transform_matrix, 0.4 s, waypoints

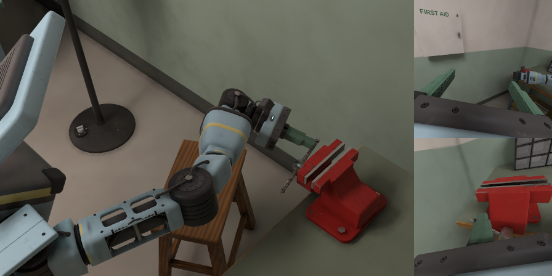R 739 -407 945, 37 -88 -29, -92 -39 0, 0. L 397 291 1270, 87 -49 -8, -50 -84 -20, 110. Camera -45 -965 1999, 44 52 -73, 71 -70 -8
right matrix: 0.109 -0.921 0.374 0.739 -0.269 -0.389 -0.881 -0.407 0.957 -0.004 -0.290 0.945; gripper: 0.000
left matrix: -0.037 -0.498 0.866 0.397 -0.214 -0.843 -0.494 0.291 0.976 -0.204 -0.075 1.270; gripper: 0.110

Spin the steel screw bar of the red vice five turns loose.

right matrix: 0.112 -0.918 0.381 0.748 -0.268 -0.397 -0.878 -0.405 0.957 -0.004 -0.290 0.861
left matrix: -0.037 -0.499 0.866 0.398 -0.214 -0.842 -0.495 0.291 0.976 -0.203 -0.076 1.269
